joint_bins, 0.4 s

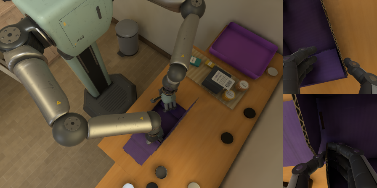R joints 88 18 -116 78 -59 -6 65, 606 -110 21, 17 -1 -99, 6 100 0, 0, tips 0 -12 144, 23 3 143, 0 3 146, -23 3 144. L joints 84 22 -102 92 -72 -8 134, 524 75 59, 6 -4 -100, -90 42 -7, 59, tips 0 40 145, 23 -37 147, 0 -37 147, -23 -46 147. Torso joints 784. Base. Camera 618 -241 957, -24 28 -93, 75 66 0

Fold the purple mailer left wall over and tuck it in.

128 128 128 128 128 128 128 0 128 128 128 128 128 128 128 128 128 128 128 128 131 119 119 112 127 144 111 58 128 124 127 128 132 128 128 132 128 128 132 128 127 128 128 128
